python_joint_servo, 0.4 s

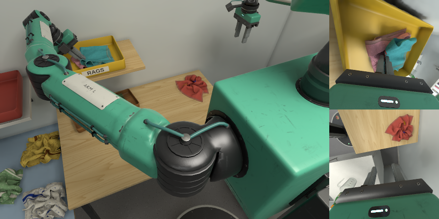R joints 100 53 -96 98 96 -92 -46, 609 -314 409, 0 0 -100, 100 0 0, 46. L joints 90 34 -95 31 126 -89 -4, 788 382 363, -1 -53 -85, 0 -85 53, 4. Torso joints 903. Base. Camera -93 360 921, 62 -26 -74, -39 -92 1
right.servo_j([1.748, 0.926, -1.668, 1.703, 1.676, -1.597, -0.794])
right.gripper.move(0.046)
left.servo_j([1.569, 0.589, -1.661, 0.548, 2.202, -1.553, -0.065])
left.gripper.move(0.004)
torso.move(0.903)
base.move(0.000, 0.000, 0.000)

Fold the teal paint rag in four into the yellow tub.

left.servo_j([1.568, 0.595, -1.658, 0.556, 2.203, -1.547, -0.067])
left.gripper.move(0.030)
